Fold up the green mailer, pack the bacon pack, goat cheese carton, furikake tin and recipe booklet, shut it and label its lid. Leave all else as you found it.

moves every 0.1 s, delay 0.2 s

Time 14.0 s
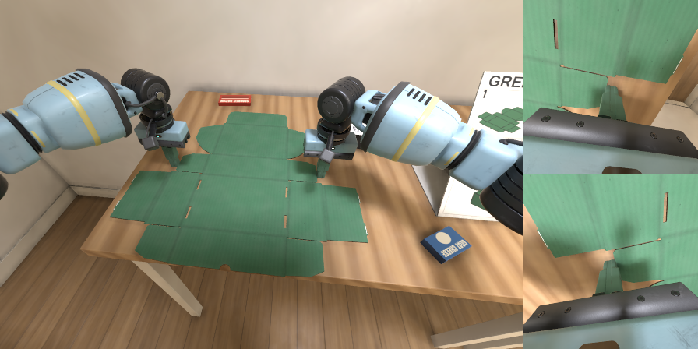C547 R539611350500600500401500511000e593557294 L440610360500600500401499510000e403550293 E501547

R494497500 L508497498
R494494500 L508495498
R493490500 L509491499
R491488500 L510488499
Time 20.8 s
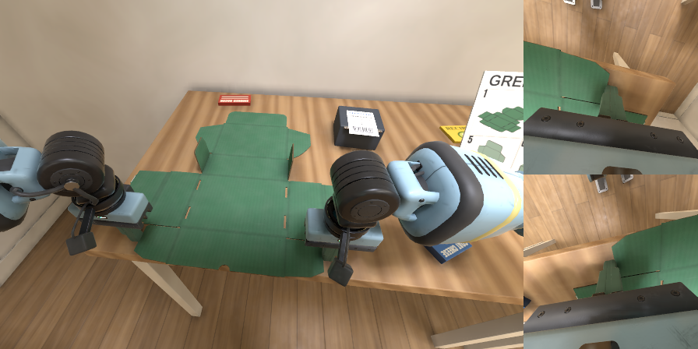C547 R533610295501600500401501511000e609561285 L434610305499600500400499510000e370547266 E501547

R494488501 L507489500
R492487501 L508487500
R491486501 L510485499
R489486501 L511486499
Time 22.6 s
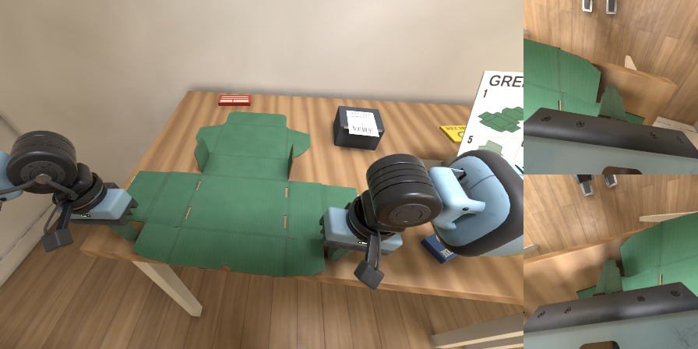C547 R535610295485599502402484510000e619562277 L432610306516599498402516510000e365548258 E501547

hold
hold
hold
R492500502501500508500 L507500500499500492500
R486500504501500516500 L513500501498500485500
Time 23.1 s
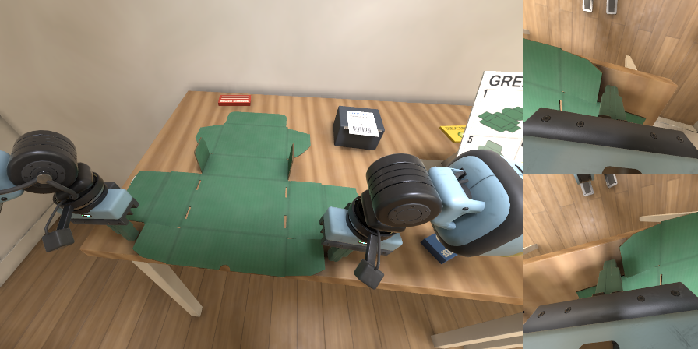C547 R535610295485599502402485510000e619562277 L432610306516599498402516510000e365548258 E501547

R486497503502500518500 L512497500498500482500
R489493502502500518500 L511493499498500481500
R487488501502499518500 L513488498498500481500
R485485501502499517500 L516486498498501483500
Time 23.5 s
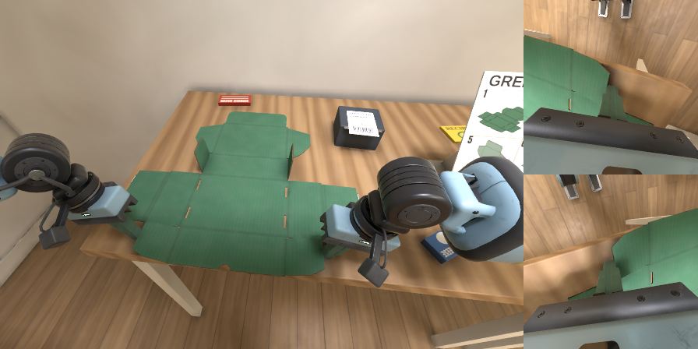C547 R532609296468595503406468510000e623564272 L436609306532595496406532510000e363549255 E501547

R481485501502499512500 L520486498499501489500
R481486502500500506500 L519486499499500495500e502495506
R481486502500500501500 L518486498500500500500
R480490502500500496500 L519490497501500504500
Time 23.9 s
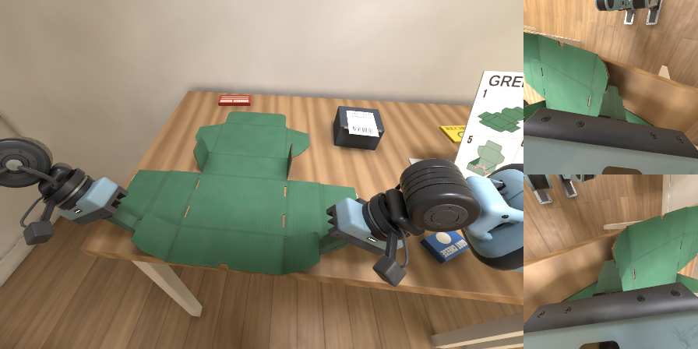C547 R526603297448585506415447509000e627566267 L441603306552585494416553509000e362550251 E501547

R478496503499500491500 L522496497501500509500
R477501503498500486500e461491537 L523501498501500513500
R478504503498500483500 L523505498501500517500
R478507503498500482500 L521508498502500518500
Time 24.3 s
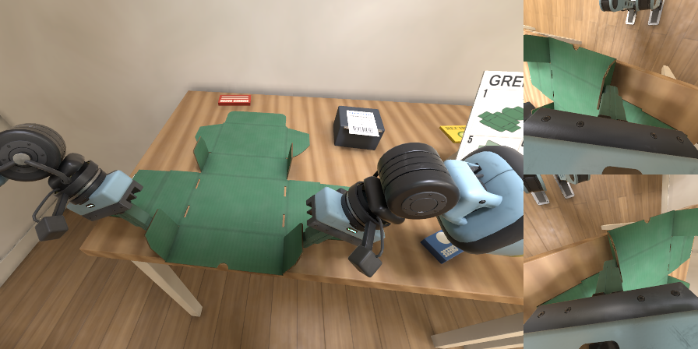C547 R519599297450587505414450509000e618565277 L448599305550587495414550509000e365547258 E501547

R481512503498500482500 L519512498502500518500
R484515502499500482500 L516515498502500518500
R488516501499500482500 L512516498502500518500
R492515501498500483500 L508515499502500517500
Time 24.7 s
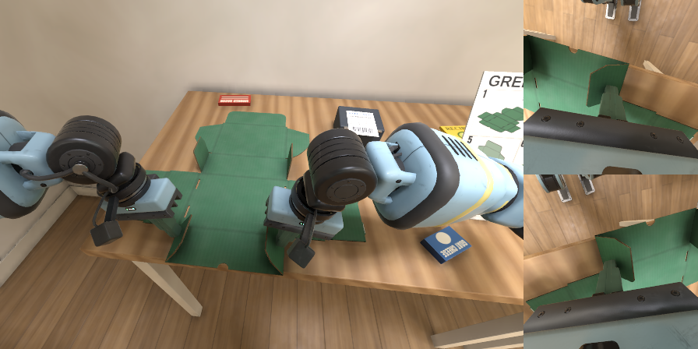C547 R508602299477597502403477510000e597561291 L459602304523597497403523510000e376545274 E501547

R496509500499501490500 L504509500502500510500
R499503500500500497500
L500500500500500500500
R500500500500500500500
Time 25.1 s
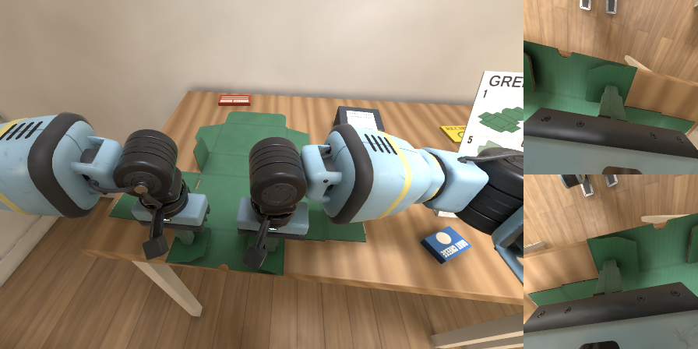C547 R505608299500600500401500511000e582559297 L463608303500600500401500510000e389545285 E501547

hold
R501497500 L500497501
R508481500 L495480505
R516465499500499500510e515479500 L491463512500501500510
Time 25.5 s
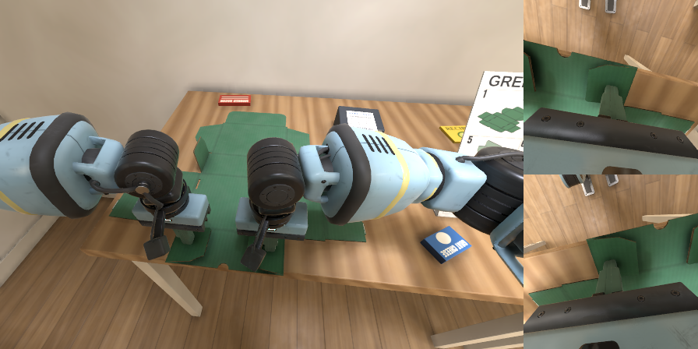C547 R504608299500600500401500510000e582559297 L463608303500600500401500510000e389545285 E501547

R518461498500494500509e515476499 L500460521500501500509
R515467497500487499520e512474499 L512468527500500501528
R509479498501480498500e506478500 L519482528
R504489499502475498520 L520495526500500501540
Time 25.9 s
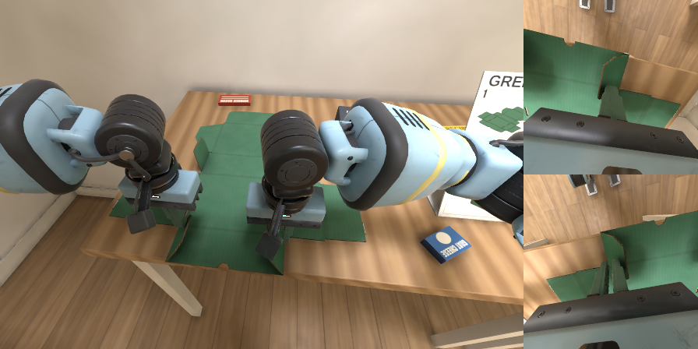C547 R509598299500600501400500509009e587552297 L461598307500600500401500511000e388539285 E501547

R501494498501473497500 L518502524500500501538
R501495498501473497514e499489501 L517504522501500501540
R500496498502473498500e499488501 L517505521501500501530e523499510
R500497498502473498514 L518506520500500500536
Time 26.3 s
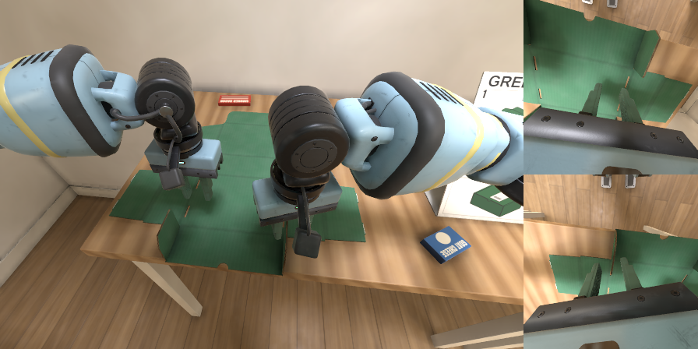C547 R513589298502600503404503472035e588546297 L469591320499600499401499511039e399537291 E501547

R499498498501473498500 L518506520500500500500
R499499499501473498514 L517508520501500501527
R499498499502473498500 L517513521501500501500
R499498498502473497514 L517521520
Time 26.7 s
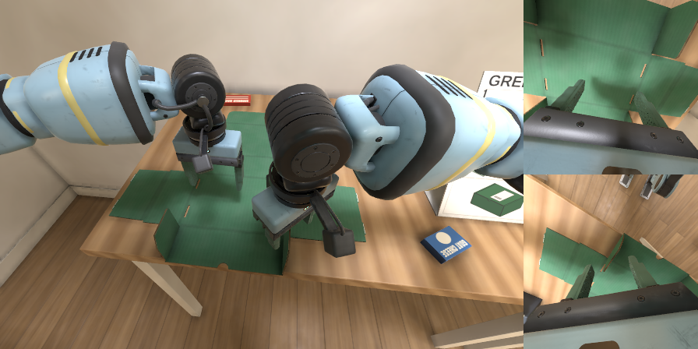C547 R512588297503600507423507436062e587542297 L477594329498600499401498511090e409537296 E501547

R499498498502473497500 L512531514
R499499499501473498514 L506537507
R499498499501473498500 L502533503
R499498498502475498500e501494499 L501524501
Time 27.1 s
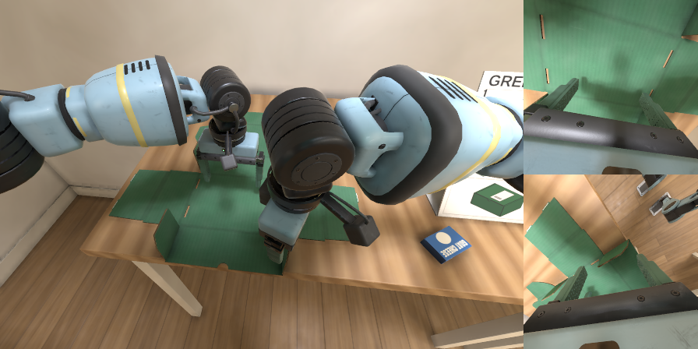C547 R512587296503599511456512411090e587542297 L484602337497600500401497511109e419542299 E501547

R499499499501484499500 L500516500
L499516500
hold
hold
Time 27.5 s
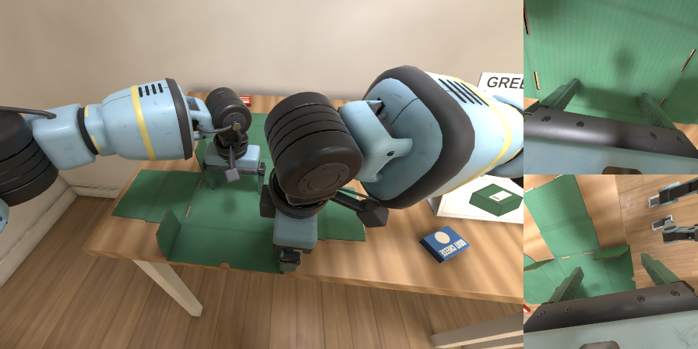C547 R512587296501599514489514402104e588541298 L485610339500600501401500511109e420547300 E501547

hold
R501500502
R502500503
R502500504
hold
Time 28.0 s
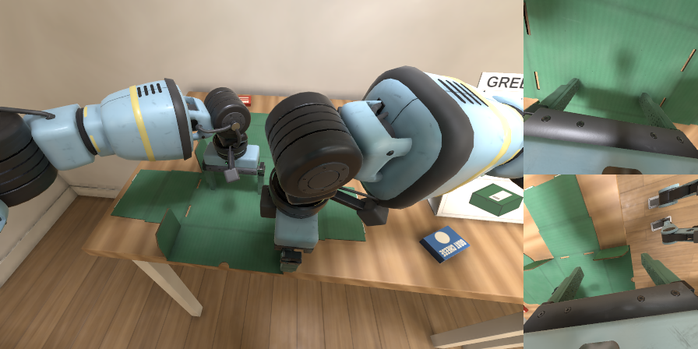C547 R512587296501599514489514402104e588541298 L484610339500600501401500511109e419547300 E501547

hold
hold
R501515504
R501529505
R501534505
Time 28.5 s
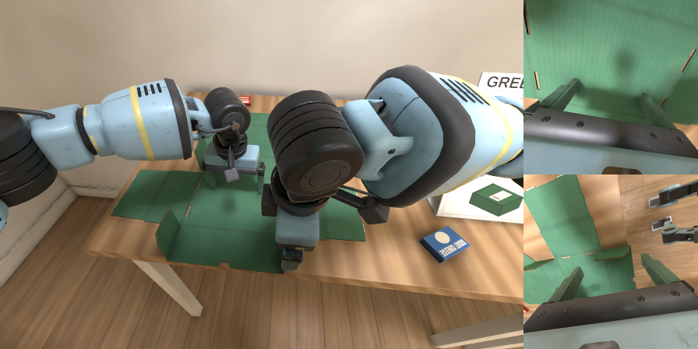C547 R512587296501599514489514402104e588541298 L484610339500600501401500511109e419547300 E501547

R501530506
R502519510
R502507512500500500500
R502500513
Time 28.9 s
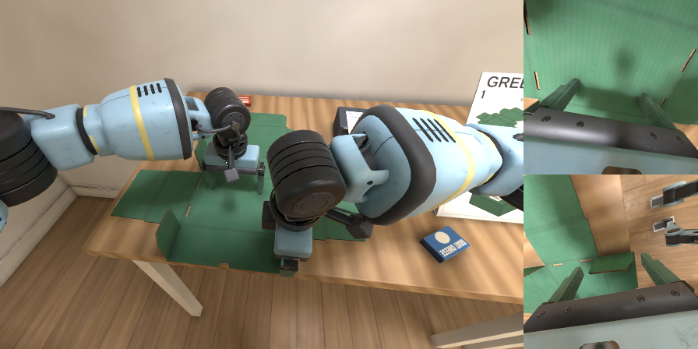C547 R512599298501599514489514402104e589549297 L484610339500600501401500511109e419547300 E501547

R501499511
R501497511
R502495511
R502493512
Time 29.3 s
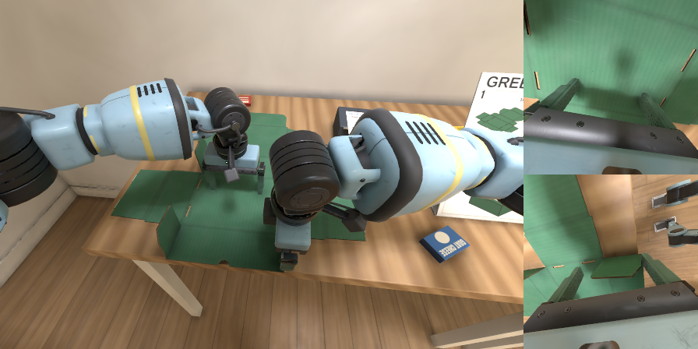C547 R513601302501599513489513401104e590550297 L484610339500600501401500511109e419547300 E501547

R502491513
R502487518
R502484524
R503485530
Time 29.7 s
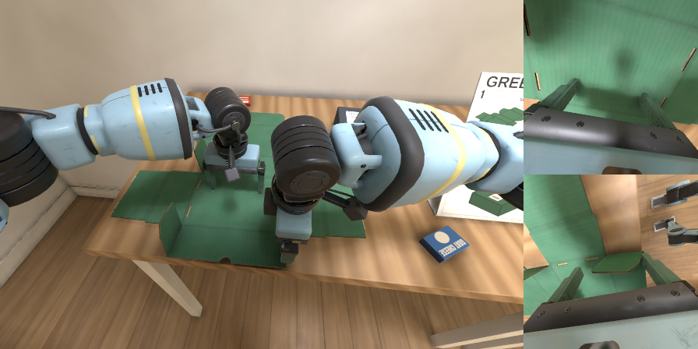C547 R513598304501599512490512401105e590548297 L485610339500600501401500510109e419547300 E501547

R504489532
R504494533
R504499534
R504504534e498496501
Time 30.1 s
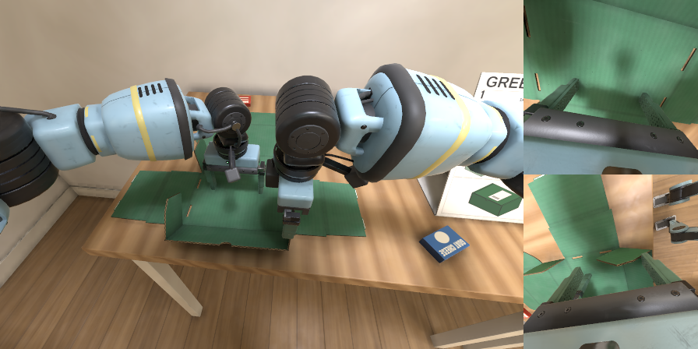C547 R513591312501599511489511401105e590544297 L485610339500600501401500510109e419547300 E501547

R504508533
R504512532
R503514529
R503512518
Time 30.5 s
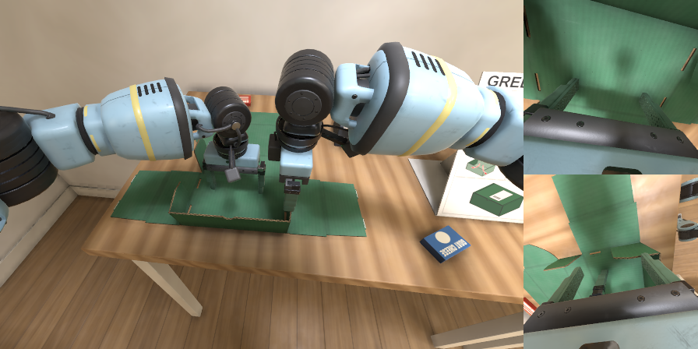C547 R515588326501599512489512401104e588542298 L485610339500600501401500510109e419547300 E501547

R503511514
hold
hold
L493495499498500503500
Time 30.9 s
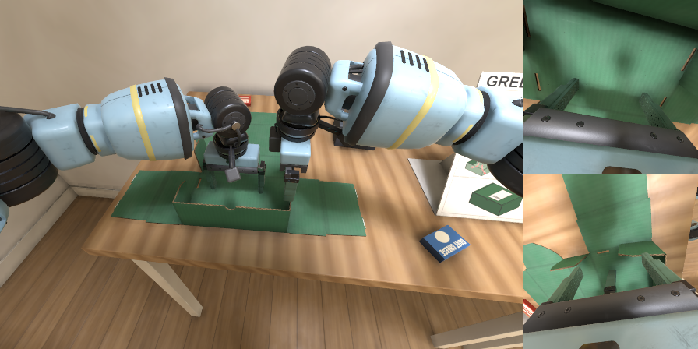C547 R515590331500600510490510401105e586543299 L485610340500600502401500510109e419547300 E501547

L488475499498499502500
L488456498500499500500
L490453490500499499500e485472495
L493459479e483474493
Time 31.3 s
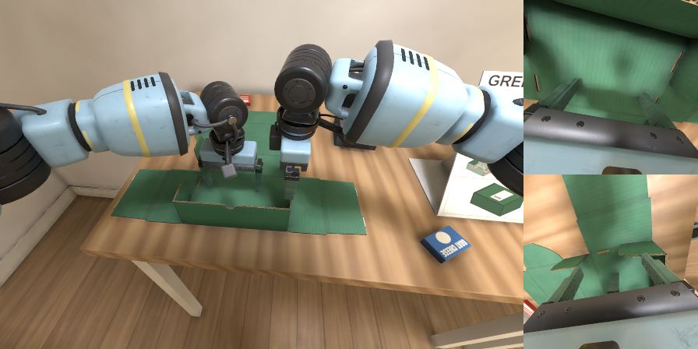C547 R515590332500600510489510401104e586543298 L483607338499600500400499510109e417544299 E501547

L496468469501500500500e482480492
L500480461505500500500e482488492
L503491457507500500500e484493493
L505505460507500499500e489497495
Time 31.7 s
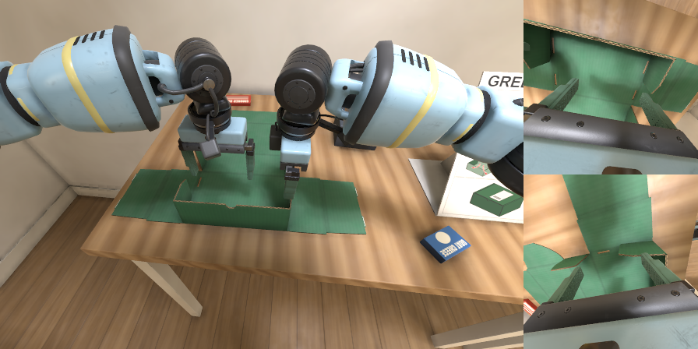C547 R515590332500599511489511401104e586543298 L479587329500600501400500508109e410534296 E501547

L505515467507500499500
L503520482
R501507506 L501521495
R502494516502500499500 L501513502
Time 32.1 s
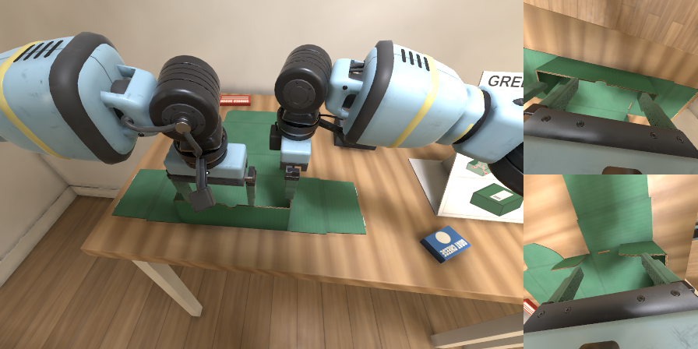C547 R515590332501599511489511401104e587543298 L481586314501599512400500508109e404532294 E501547

R504482528500499499493
R504483537497499500500
R504493542495499501496
R504509540494499501500
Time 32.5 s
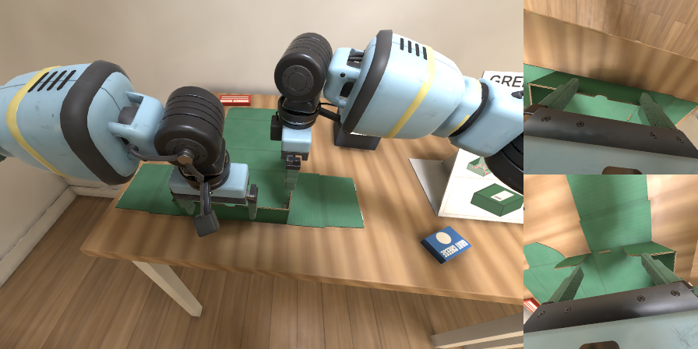C547 R516586338501600510490510401098e584541298 L481593310501599513400500508109e404535293 E501547

R503521536495499501500
R502520523497499500500
R501509509
hold
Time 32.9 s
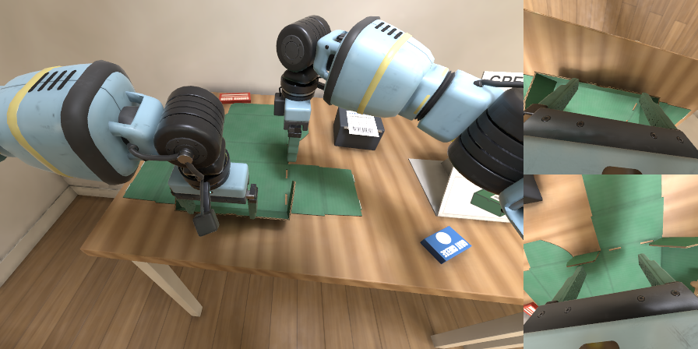C547 R518588355500600501491501400094e572542300 L481593310501599513400500508109e404535294 E501547

hold
hold
L499501500
hold
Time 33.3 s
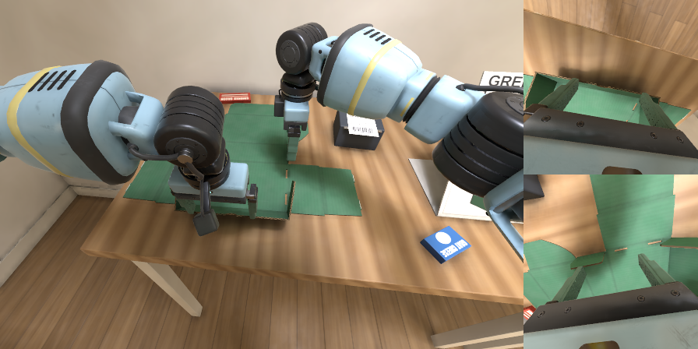C547 R518590357500600500492500400094e570542300 L481593310501599513400500508109e404535294 E501547

R499501499
hold
hold
R500498498 L500499503
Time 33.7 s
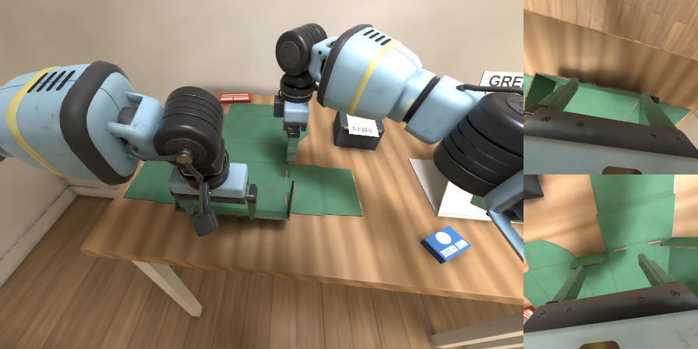C547 R518591357500600500492500400094e570542300 L481593310501599513400500508109e404535294 E501547

R501485492 L498494516498500501500
R502473484501500500500e516485498 L496490531495500502500
R503475474502500500500e527486495 L497494540493500502500
R503484466503500500504 L500502544493500502500
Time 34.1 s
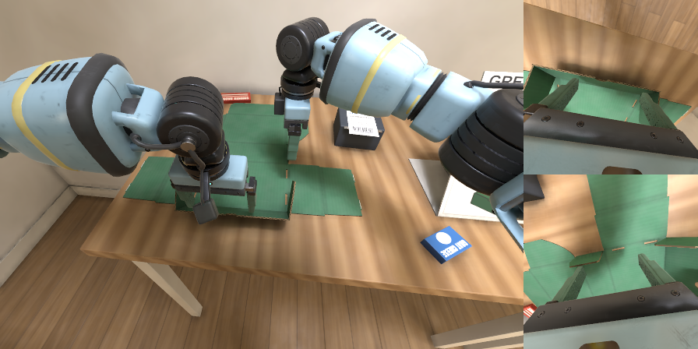C547 R518586355500600501492501400094e571542300 L480591315500599511400499508109e405535294 E501547

R502490462503500500500 L503508545494500502500
R501493460503500500500 L505512545496500502500
R498495459503501500500 L508516544
R495496459502501500500e513496496 L510521541
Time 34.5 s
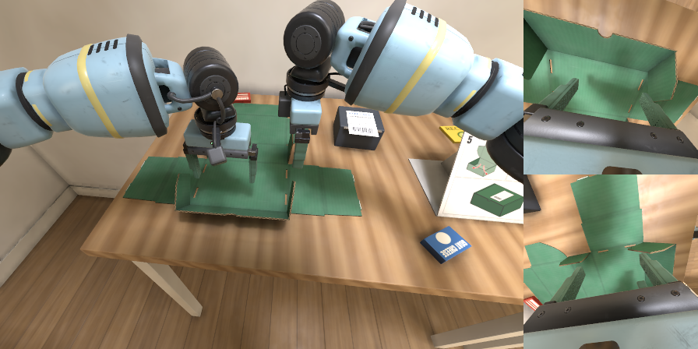C547 R519579340500600506492506401098e583538298 L480592334497600501400497508109e413536297 E501547

R493496460502500500500 L512529532
R491496461503500499506 L512535523
R490496461503500499500 L508532512
R490496463503500500500 L503524504
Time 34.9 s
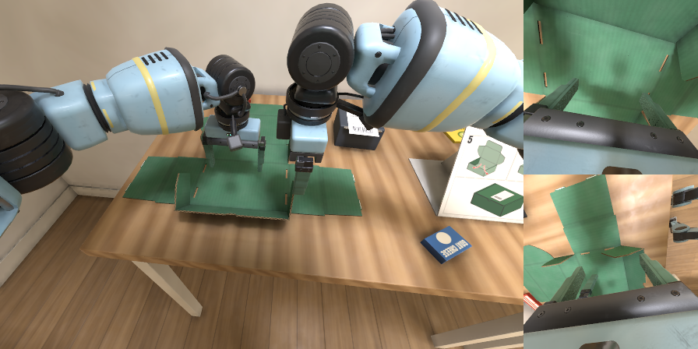C547 R517577322501599511491511401099e590536296 L485602350497600500400497508109e426542300 E501547

R493498477 L500512499
L499507496
R500502501 L499507491
R500503501 L498507483499501502500
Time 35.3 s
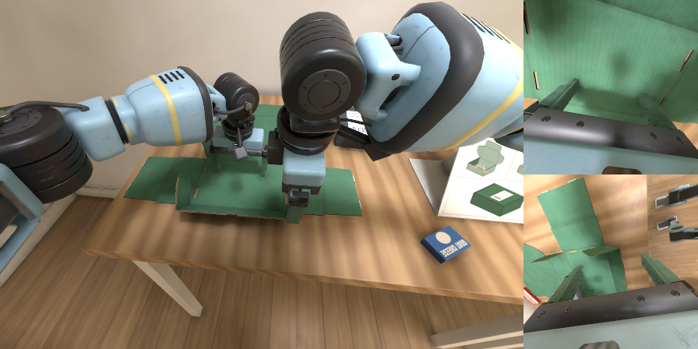C547 R514576310501599515491515402104e589535296 L486609352498600501400498508109e431547301 E501547

R500505500 L497507476
R500508500 L497506474
R500511501 L497506475
R500513501 L497506477e490497498
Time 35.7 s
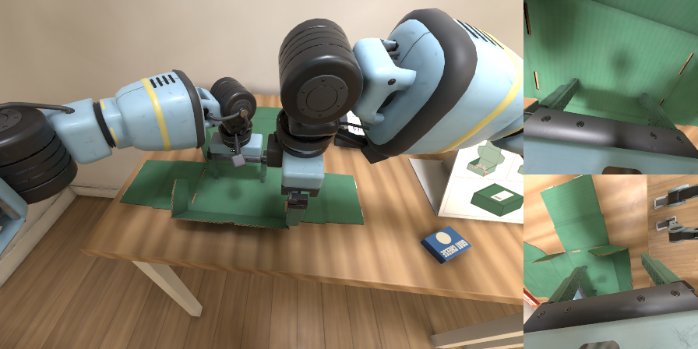C547 R514578310501599514491514401104e589536296 L486609346499600501400499508109e426546300 E501547

R500513501 L497506482
R500513501 L497507488
R501511501 L498511493
R500507500 L499514496
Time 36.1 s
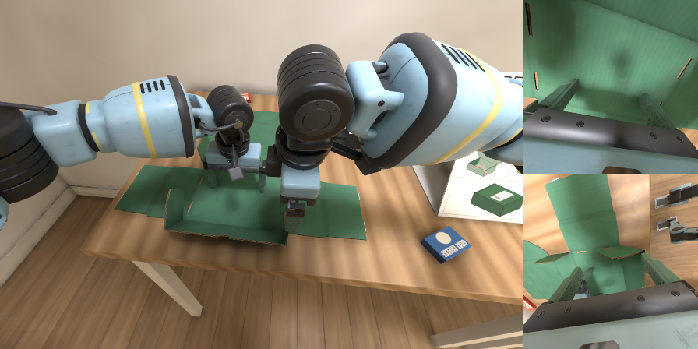C547 R514583310501599514491514401104e590539296 L485609339499600501400499508109e420545299 E501547

R500504500 L499515496
hold
hold
hold
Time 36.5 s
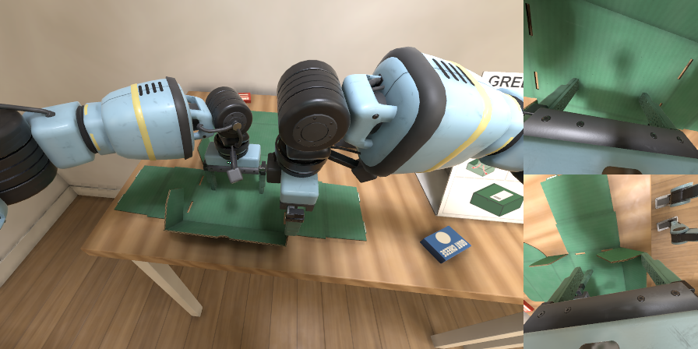C547 R514586311501599514491514401104e590541297 L485610339500600501400500508109e420546300 E501547

hold
hold
R501499502
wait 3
R500505506500501500500
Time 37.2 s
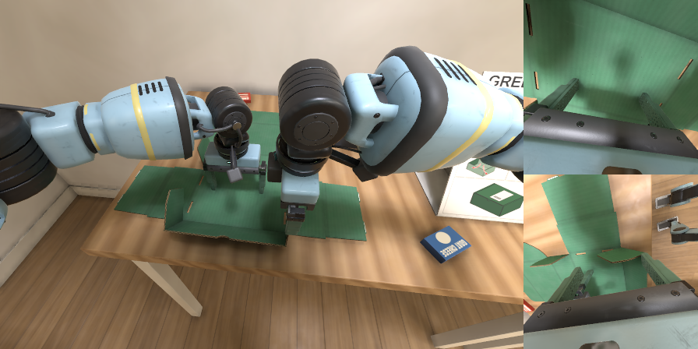C547 R514586311501599514491514401104e590541297 L485610339500600501400500508109e420546299 E501547

R500509510500502500500e500501500
R501512511500503500500
R501510511500503500500
R501506516
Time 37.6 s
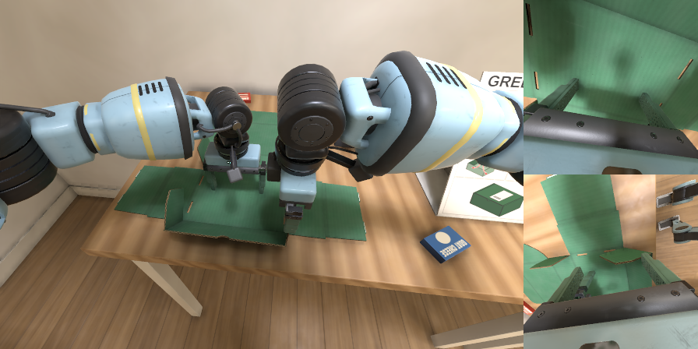C547 R514588313501599514489514402104e590542297 L485610339500600501400500508109e420546299 E501547

R502505524
R503505527
R504507527
R504509526
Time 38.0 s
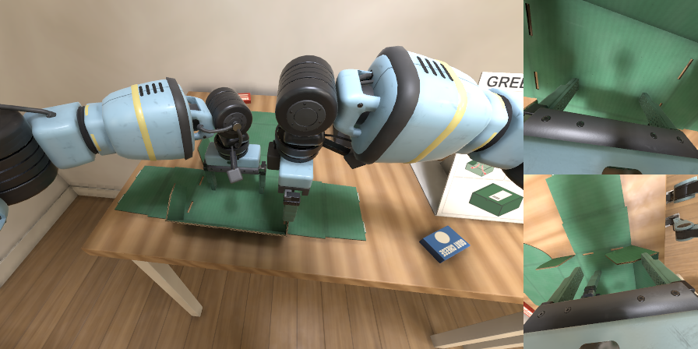C547 R514588320501599512487512402104e589542297 L485610339500600501400500508109e420546300 E501547

R503511525
R503512524
R503513522
R502511517
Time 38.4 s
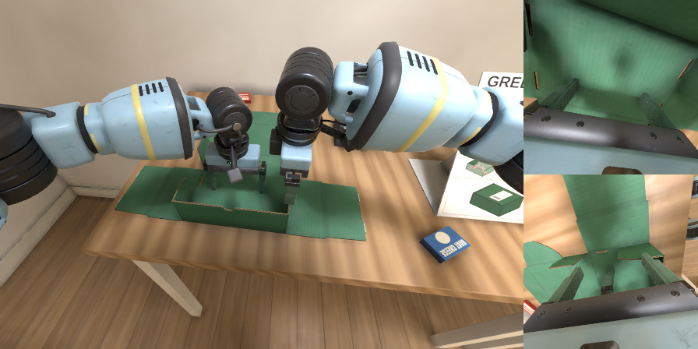C547 R516589330501599512487512402104e588543298 L485610339500600501400500508109e420546300 E501547

hold
hold
hold
L494495499498503503500
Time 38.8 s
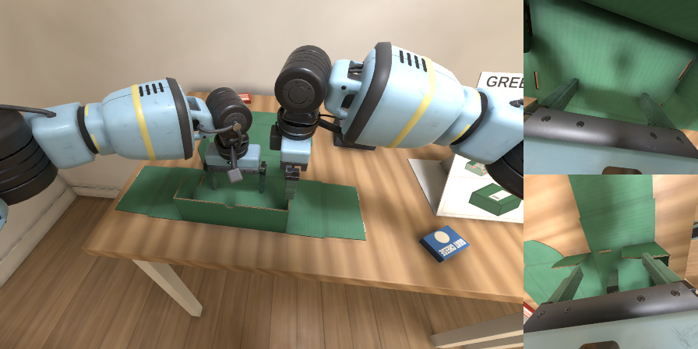C547 R516590333501600509488509401106e586544298 L485610339500600502400500508109e420546300 E501547

L491475501498504502500
R502509506 L491458502500504500500
L493455495500503500500
L498460483500502500500
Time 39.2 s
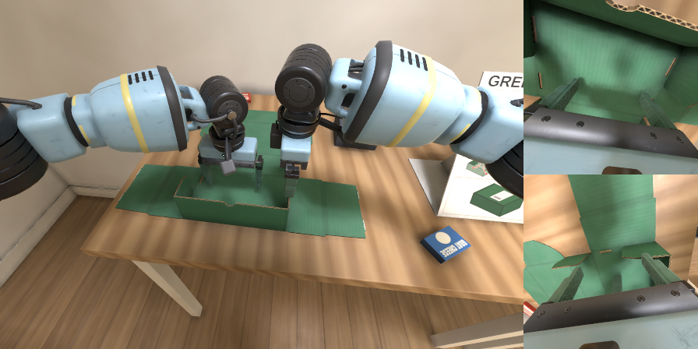C547 R516590333501599510487510401105e586543298 L483603338500600500401499511109e418543299 E501547

L502467472501501500500
L504479463504500499500
L504490460506500499500e484487493
Re502500500 L504501461507500499500e489492494
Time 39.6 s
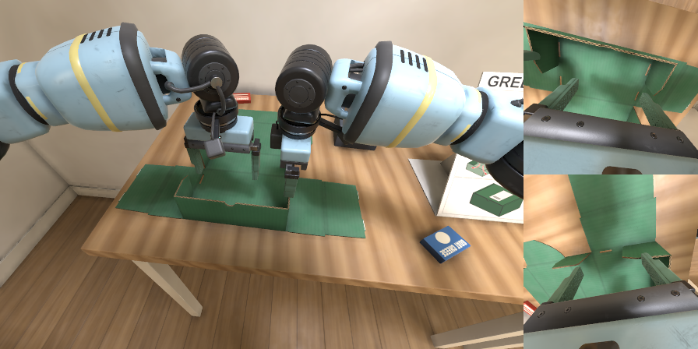C547 R516590334501599511487511401104e586543298 L482586329500600503401500514109e413535297 E501547

L504508466507500499500
L502507480504500499500
L501504494
L501501501500500500500
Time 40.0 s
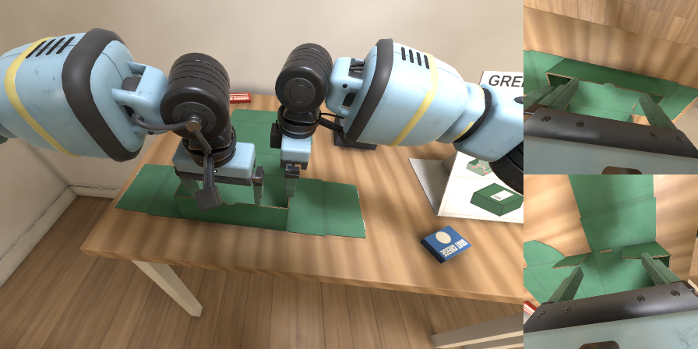C547 R516590334501599511487511401104e586542298 L484586313502599513401500514109e407531295 E501547

hold
L500501501
L500503502
L501508504
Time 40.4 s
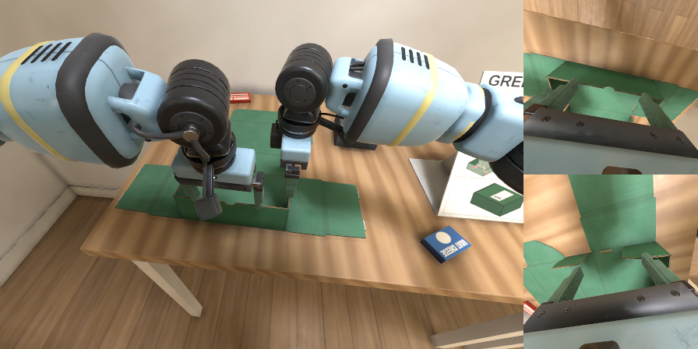C547 R516590333501599511487511401104e586542298 L484586312502599514401500513109e407531295 E501547

L502514506
L502516506
L501514504
L500514503
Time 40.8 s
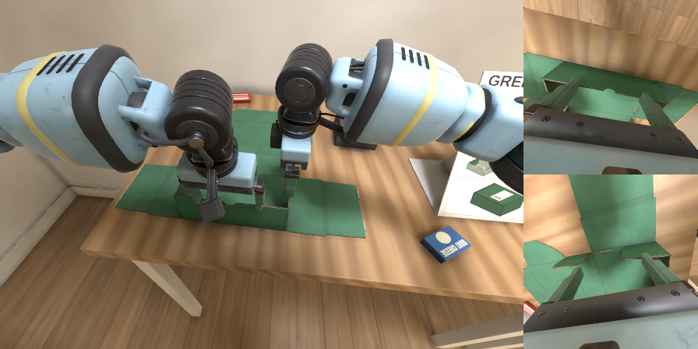C547 R516590333501599511487511401104e586542298 L484589313502599514401500513109e407533295 E501547

hold
hold
R503495516501500499500
R505482529499500499493
R506484540497500500500
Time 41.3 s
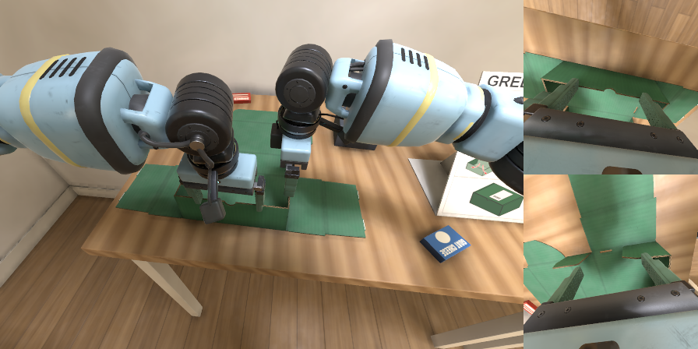C547 R516590334501599512487512402104e587542298 L485590314502599515401500513109e408534296 E501547

R506495545494500501491
R506510543494500501500
R505522537495500501500
R504520523497500500500
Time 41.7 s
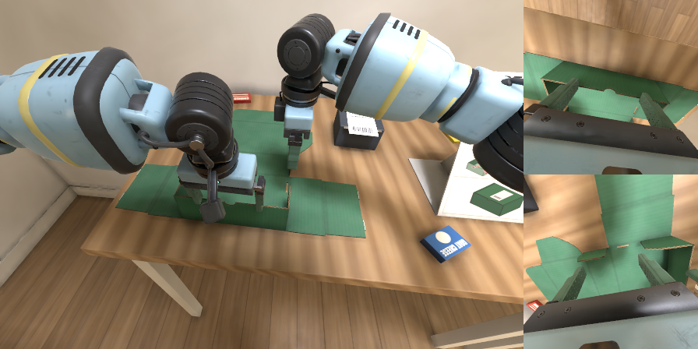C547 R518584349501600505487505401094e579540300 L485590314502599515401500513109e408533295 E501547

R502509510
hold
hold
hold
